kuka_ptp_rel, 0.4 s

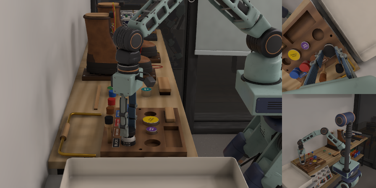R joints -19 45 21 79 -17 59 66, 526 309 88, 0 0 -100, 39 92 0, 46. Torso joints 330. Base. Camera 512 1558 687, -2 -93 -37, -100 2 1

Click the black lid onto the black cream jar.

PTP_REL {A1 -0.05, A2 0.39, A3 -0.14, A4 0.00, A5 -0.08, A6 -0.37, A7 0.00}
GRIP(34.7)
